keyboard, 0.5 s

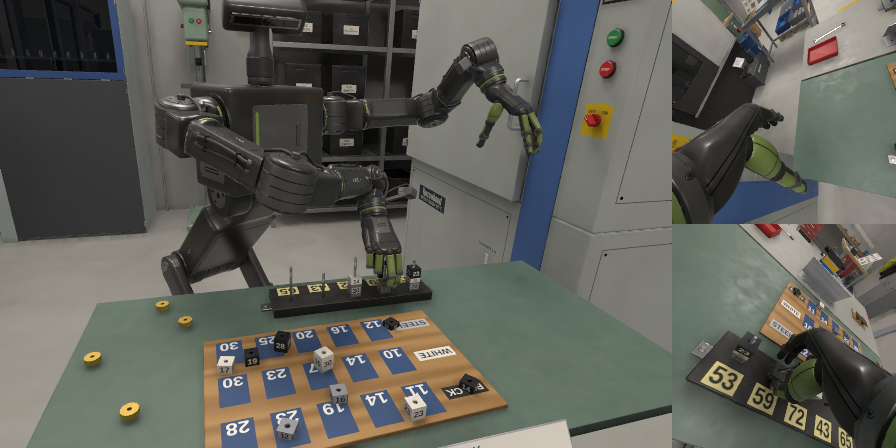R 124 425 825, 0 100 0, 27 0 -96, 35, tips 15 22 124, 24 71 125, 6 72 125, -10 41 66, -21 39 59. L 392 144 949, 0 100 0, -72 0 70, 96, tips 15 12 123, 21 -106 124, 4 -106 125, -13 -107 122, -28 -104 102. Base. Camera 480, 1 34 94, 100 -3 0

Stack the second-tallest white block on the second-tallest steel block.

R> d1 r71 s44 q1
